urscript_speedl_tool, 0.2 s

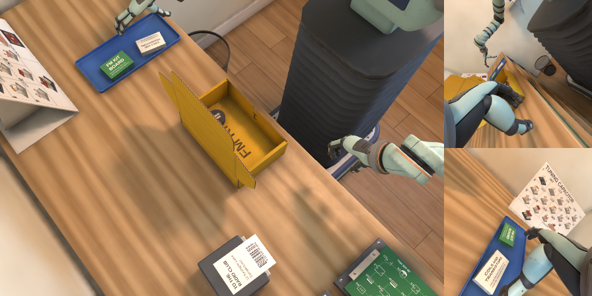R -222 885 747, 0 100 0, -90 0 -44, 81, tips 13 -31 90, 18 109 90, 4 110 91. L 265 849 331, -9 99 -8, 67 0 -74, 35, tips 13 -15 104, 18 -63 105, 3 -63 105. Base. Camera 979, -1 92 40, 100 1 0

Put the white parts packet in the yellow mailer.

speedl(in_tool([-0.001, -0.001, 0.036, 0.00, 0.00, 0.00]), a=5) # right
rq_move(0) # right
set_thumb([-0.001, 0.048, 0.038]) # right
set_index([0.000, -0.043, 0.036]) # right
set_middle([0.000, -0.045, 0.035]) # right
speedl(in_tool([0.000, 0.000, 0.000, 0.00, 0.00, 0.00]), a=5) # left
rq_move(144) # left
set_thumb([0.000, 0.000, 0.000]) # left
set_index([0.000, 0.000, 0.000]) # left
set_middle([0.000, 0.000, 0.000]) # left
set_base([0.000, 0.000, 0.00])
